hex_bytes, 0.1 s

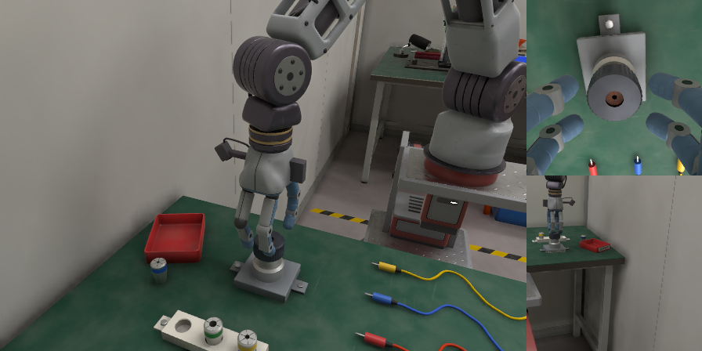R 14 351 461, 1 100 0, 45 -1 89, 54, tips 18 -35 147, 18 35 147, -18 35 147, -18 -35 147. Base. Camera 1213, 1 48 88, 100 -1 0

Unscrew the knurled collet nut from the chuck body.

80480485A7FF7FC93E918800800800800800800800800800800800800800800800
